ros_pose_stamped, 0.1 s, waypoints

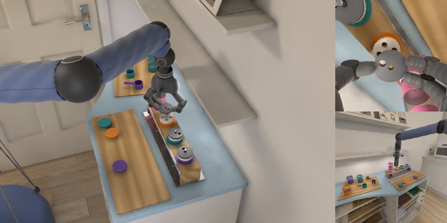R 844 -344 143, 4 7 -100, -69 73 2, 46, tips 0 -36 160, 15 32 161, -15 32 161. Camera 363 -1403 1152, 31 68 -66, 90 -43 -1
pose: {position: {x: 0.8440, y: -0.3440, z: 0.1429}, orientation: {x: -0.368, y: 0.929, z: 0.025, w: 0.030}}
gripper: {position: 0.0458}
thumb: {thumb_x: 0.0000, thumb_y: -0.0363, thumb_z: 0.1600}
index: {index_x: 0.0152, index_y: 0.0319, index_z: 0.1606}
middle: {middle_x: -0.0152, middle_y: 0.0321, middle_z: 0.1608}

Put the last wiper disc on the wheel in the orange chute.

pose: {position: {x: 0.8433, y: -0.3456, z: 0.1428}, orientation: {x: -0.366, y: 0.930, z: 0.024, w: 0.032}}
gripper: {position: 0.0310}
thumb: {thumb_x: 0.0000, thumb_y: -0.0244, thumb_z: 0.1559}
index: {index_x: 0.0152, index_y: 0.0229, index_z: 0.1567}
middle: {middle_x: -0.0152, middle_y: 0.0217, middle_z: 0.1571}
